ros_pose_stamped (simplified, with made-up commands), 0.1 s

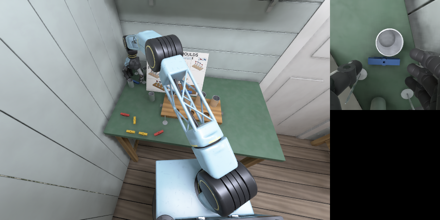R 847 401 27, -6 8 -99, 55 83 3, 83, tips 0 -54 176, 30 52 178, 0 52 178, -30 52 178. Base. Camera 12 200 746, 58 -3 -82, -5 -100 0
pose: {position: {x: 0.8467, y: 0.4006, z: 0.0265}, orientation: {x: -0.286, y: -0.957, z: -0.030, w: 0.042}}
gripper: {position: 0.0834}
thumb: {thumb_x: 0.0000, thumb_y: -0.0545, thumb_z: 0.1758}
index: {index_x: 0.0303, index_y: 0.0521, index_z: 0.1778}
middle: {middle_x: 0.0000, middle_y: 0.0522, middle_z: 0.1780}
ring: {ring_x: -0.0303, ring_y: 0.0524, ring_z: 0.1779}
base: {forward: 0.0000, left: 0.0000, turn_left: 0.000}

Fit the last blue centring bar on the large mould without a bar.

pose: {position: {x: 0.8458, y: 0.3999, z: 0.0072}, orientation: {x: -0.286, y: -0.957, z: -0.029, w: 0.043}}
gripper: {position: 0.0692}
thumb: {thumb_x: 0.0000, thumb_y: -0.0455, thumb_z: 0.1758}
index: {index_x: 0.0303, index_y: 0.0431, index_z: 0.1778}
middle: {middle_x: 0.0000, middle_y: 0.0432, middle_z: 0.1780}
ring: {ring_x: -0.0303, ring_y: 0.0434, ring_z: 0.1779}
